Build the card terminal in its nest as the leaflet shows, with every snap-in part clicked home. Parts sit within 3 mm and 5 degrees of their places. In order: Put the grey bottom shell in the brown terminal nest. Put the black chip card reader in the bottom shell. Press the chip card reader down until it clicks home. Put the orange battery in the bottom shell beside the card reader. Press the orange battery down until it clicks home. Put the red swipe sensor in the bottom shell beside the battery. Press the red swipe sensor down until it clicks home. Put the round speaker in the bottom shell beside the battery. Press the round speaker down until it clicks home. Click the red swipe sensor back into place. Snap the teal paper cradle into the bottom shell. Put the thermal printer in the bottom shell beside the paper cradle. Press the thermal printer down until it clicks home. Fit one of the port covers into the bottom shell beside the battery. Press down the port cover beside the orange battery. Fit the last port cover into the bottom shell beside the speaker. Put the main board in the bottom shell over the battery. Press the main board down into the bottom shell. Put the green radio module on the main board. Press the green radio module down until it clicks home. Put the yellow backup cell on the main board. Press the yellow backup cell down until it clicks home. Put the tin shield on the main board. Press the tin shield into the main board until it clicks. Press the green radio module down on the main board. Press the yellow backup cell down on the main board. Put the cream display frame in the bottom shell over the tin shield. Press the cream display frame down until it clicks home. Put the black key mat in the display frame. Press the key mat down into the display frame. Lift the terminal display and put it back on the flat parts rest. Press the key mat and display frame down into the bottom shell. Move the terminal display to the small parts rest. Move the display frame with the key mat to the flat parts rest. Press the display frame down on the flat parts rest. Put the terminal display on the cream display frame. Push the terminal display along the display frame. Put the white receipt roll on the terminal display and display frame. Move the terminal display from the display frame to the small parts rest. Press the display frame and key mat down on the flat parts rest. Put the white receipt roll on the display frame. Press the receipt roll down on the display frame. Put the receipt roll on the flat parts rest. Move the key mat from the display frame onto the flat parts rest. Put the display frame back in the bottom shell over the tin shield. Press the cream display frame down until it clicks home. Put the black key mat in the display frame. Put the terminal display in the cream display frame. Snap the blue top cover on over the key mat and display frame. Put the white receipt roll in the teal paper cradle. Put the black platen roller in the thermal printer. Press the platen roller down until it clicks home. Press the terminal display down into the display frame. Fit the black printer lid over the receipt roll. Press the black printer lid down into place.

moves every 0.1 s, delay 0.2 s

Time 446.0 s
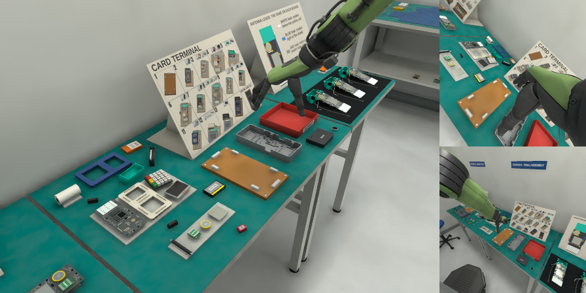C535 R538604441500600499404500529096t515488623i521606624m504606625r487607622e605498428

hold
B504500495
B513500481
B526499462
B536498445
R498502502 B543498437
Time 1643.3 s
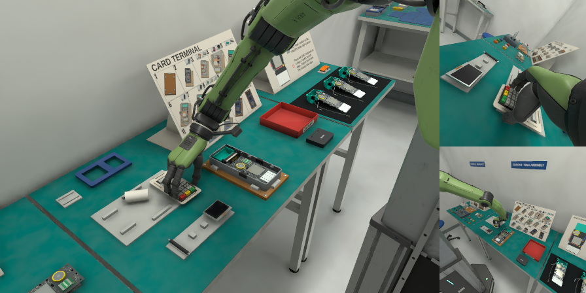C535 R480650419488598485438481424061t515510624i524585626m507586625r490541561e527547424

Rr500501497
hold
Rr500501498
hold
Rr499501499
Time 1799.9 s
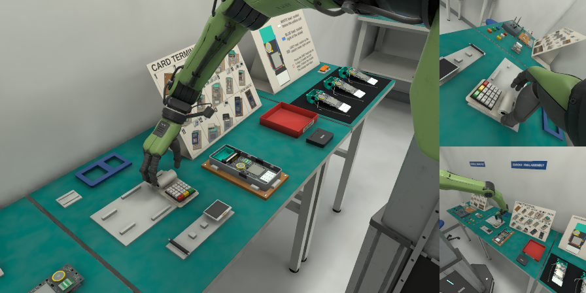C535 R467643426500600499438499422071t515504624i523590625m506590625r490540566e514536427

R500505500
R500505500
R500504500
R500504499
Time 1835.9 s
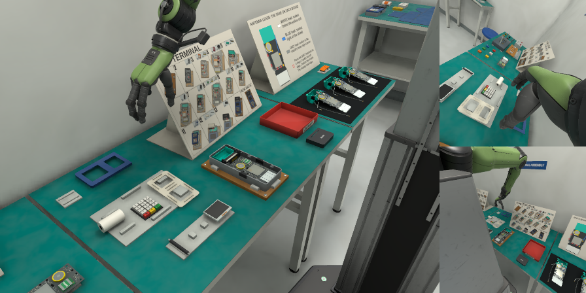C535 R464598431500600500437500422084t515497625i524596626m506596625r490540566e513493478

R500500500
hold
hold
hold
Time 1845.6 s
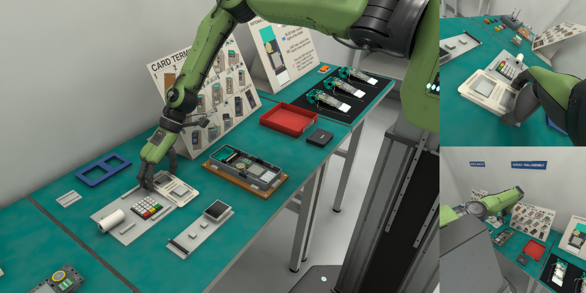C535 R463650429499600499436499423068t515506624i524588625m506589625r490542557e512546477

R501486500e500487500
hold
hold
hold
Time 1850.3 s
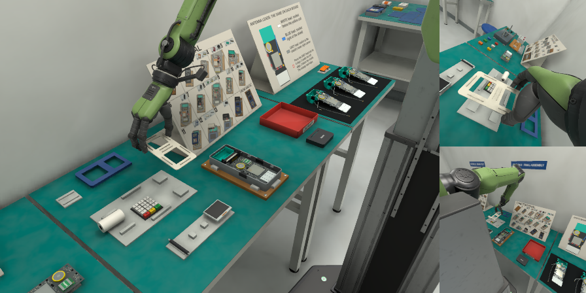C535 R463617428500600499436499423067t515506624i524588625m506588625r490543556e511514476

R503472501e500477500
R502473502e500477500
R502475502e500477500
R503479501e501478501
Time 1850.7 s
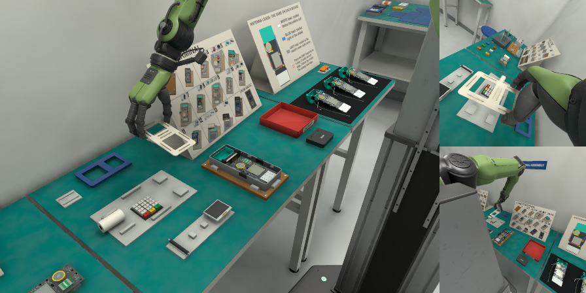C535 R463607428500600499437499423067t515506624i524588625m506588625r490543556e511504476

R503485501e501484502
R501492500
hold
hold
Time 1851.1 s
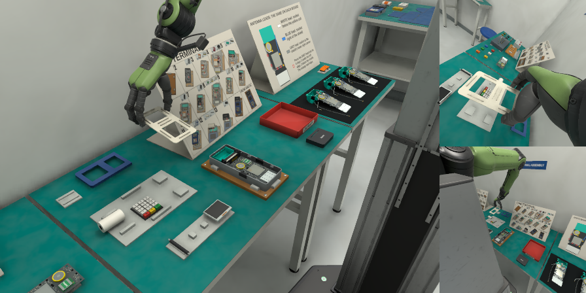C535 R464600429499600499436499423067t515506624i524588625m506588625r490543556e512495477

hold
hold
R507505504
R514512509
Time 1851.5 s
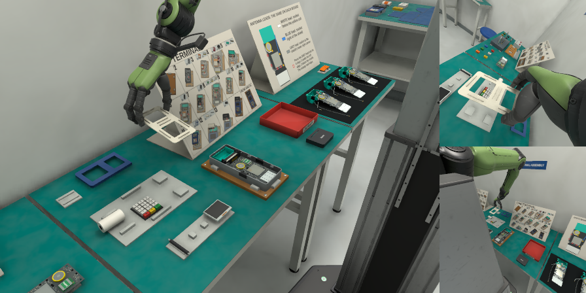C535 R463600429499600499436499423067t515506624i524588625m506588625r490543556e512495477

R523520514
R529524517
R534527518
R535526516500499500500
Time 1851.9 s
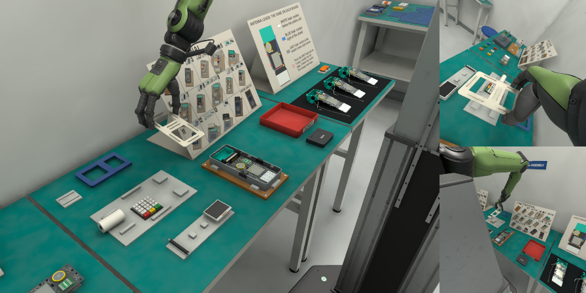C535 R470606433499600500436499423067t515506624i524588625m506588625r490543556e515499481

R536525513
R537525511
R538524510500500499500t500511500i500492500m500497499
R539523508t500508500
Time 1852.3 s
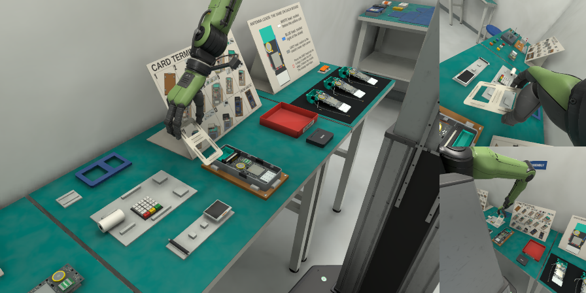C535 R484617440499600499437499422064t515507625i524589625m506584625r490543556e526509489

R541523506t500505500m500499500
R542522505t501503499i500493500m500501500r500500502
R542520502t502503500i499494501r500499503
R541519501501499500500t502503500i499494500r500499504
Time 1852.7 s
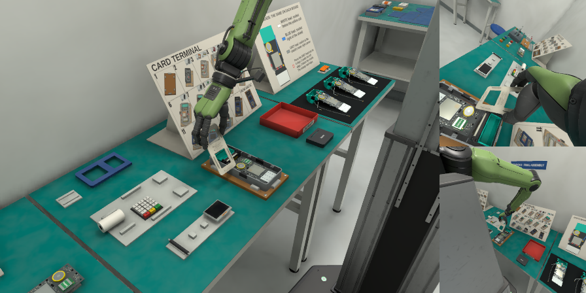C535 R501627443500600499437499423062t513509625i525589625m506583625r490543556e540519496

R534515499m500501500r500499504
R525510499t501504500r500499503
R513505499t501504500i500496500r500499503
Rt501504500
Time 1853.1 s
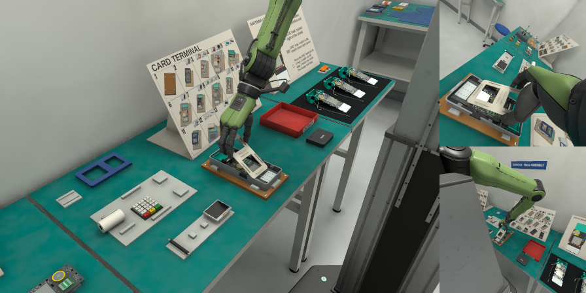C535 R516634444499600500437499422064t515506624i524587625m506584625r490541561e554527499

Rm500501500r500500502
Ri499496500
Rt501504500
hold
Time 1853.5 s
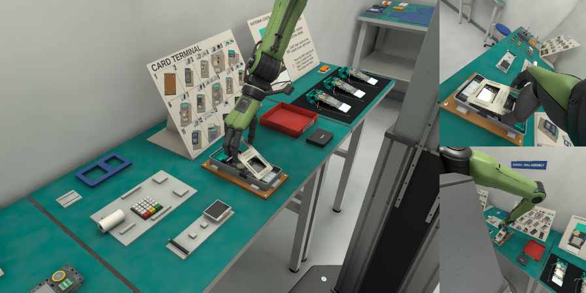C535 R518635444499600500437500422065t515506624i524588625m506585625r490541564e558529499

hold
Rr500500501
hold
Rt500504500
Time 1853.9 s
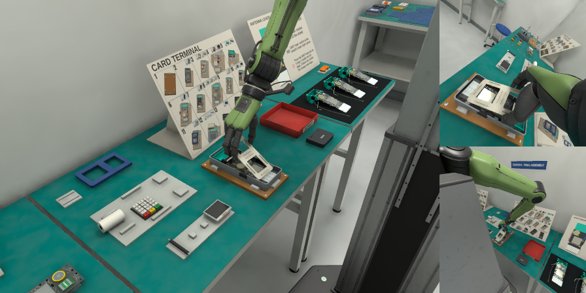C535 R518635444499600500437499422065t515506624i524587625m506585625r490541564e557529499

R500500499500500500500
R500501499
R500503500e500503500
R500503500
R500502500
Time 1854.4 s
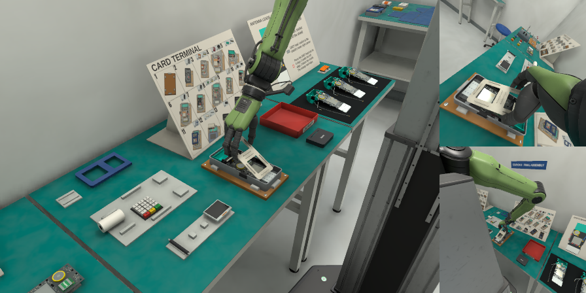C535 R518635443499600500437499422065t515506624i524587625m506585625r490541565e558529499

hold
hold
R500497499500499499500
R500495499501498499500
R500494498501497499500
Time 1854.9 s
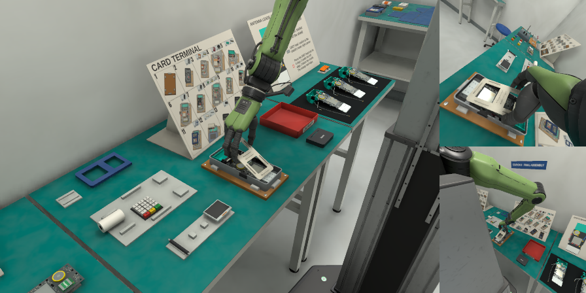C535 R518636444499600500437499422065t515506624i524587625m506585625r490541565e558530499

R501494498501497499500
R501496499500498499500
hold
hold
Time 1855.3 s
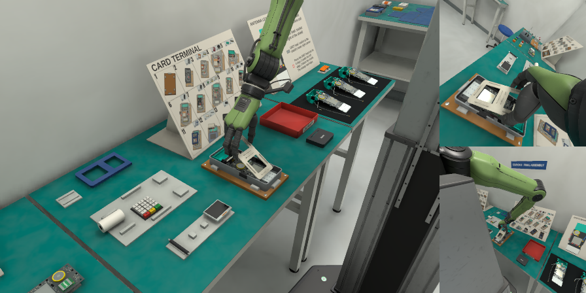C535 R518634443500600501440501420065t515506624i524587625m506585625r490541565e555527499

hold
R500502500e498502500
R500506500e498505500
R500506500
hold
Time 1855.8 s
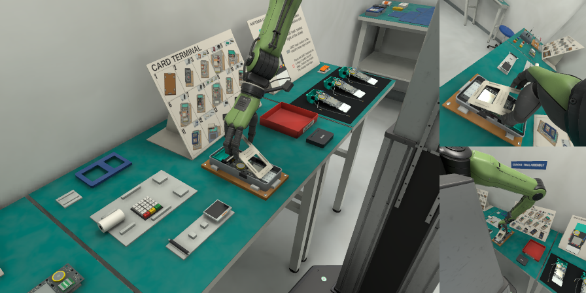C535 R518633443501600500440501420065t515506624i524587625m506585625r490541565e554526499

hold
hold
hold
R500501499
R500502499e498501500
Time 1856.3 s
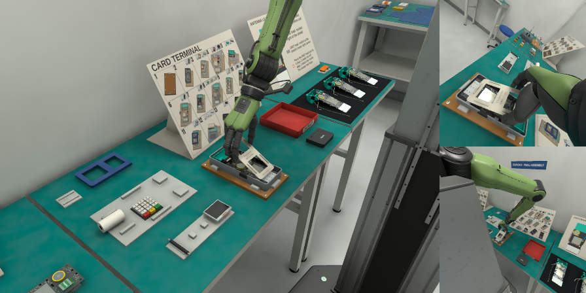C535 R518635443501600500440501420065t515506624i524587625m506585625r490541565e554528499

R500503500
R500503500
Re498501500
hold
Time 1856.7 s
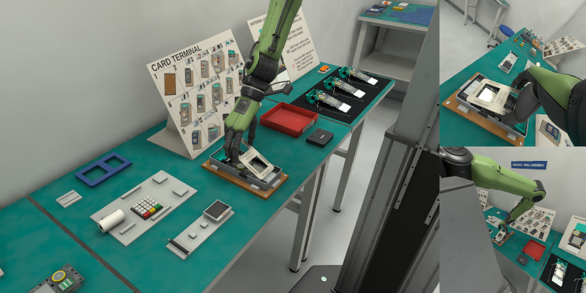C535 R518636443501600500440501420065t515506624i524587625m506585625r490541565e554529499

R500501500
hold
hold
hold
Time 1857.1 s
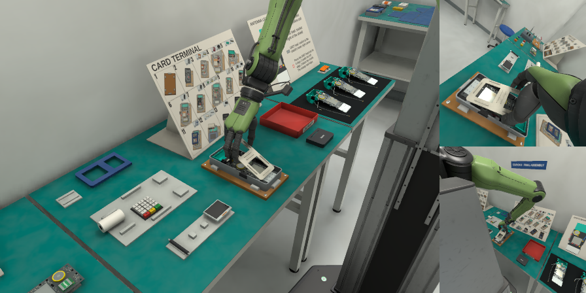C535 R518636443501600501440501420065t515506624i524587625m506585625r490541565e554529499

R500497500499500498500
R500495500498500497500
R500496500499500497500
hold
hold
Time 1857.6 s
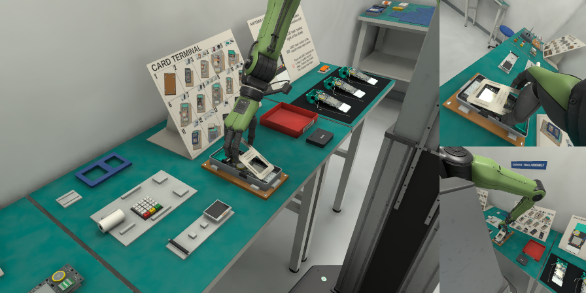C535 R518635443503600499440501420065t515506624i524587625m506585625r490541565e552528499

hold
hold
R500502499
R500503499
R500503500
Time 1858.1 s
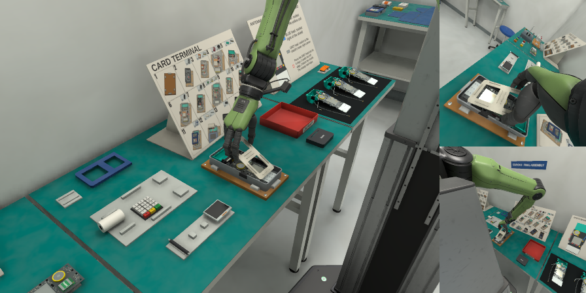C535 R518635443504600499440502420065t515506624i524588625m506585625r490541565e551527499

R500502500
hold
hold
R500500500
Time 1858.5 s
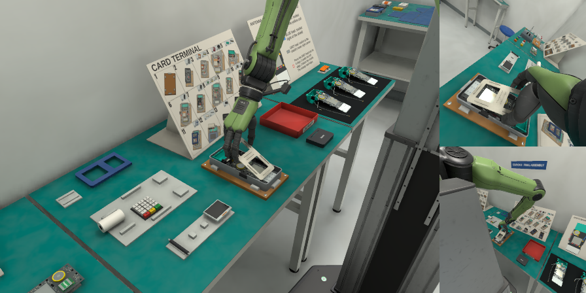C535 R518636443504600499440502420065t515506624i524588625m506585625r490541565e551528499

hold
hold
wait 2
R500502500
R500503500
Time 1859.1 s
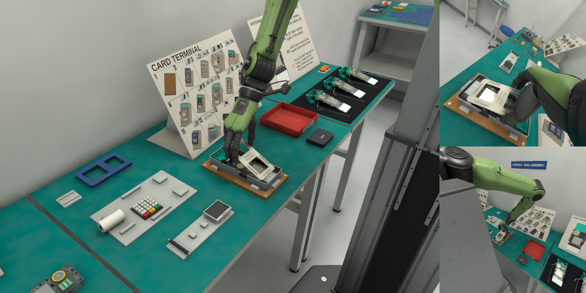C535 R518636443504600499440502420065t515506624i524588625m506585625r490541565e551528499

R501503500
hold
R500501499
hold
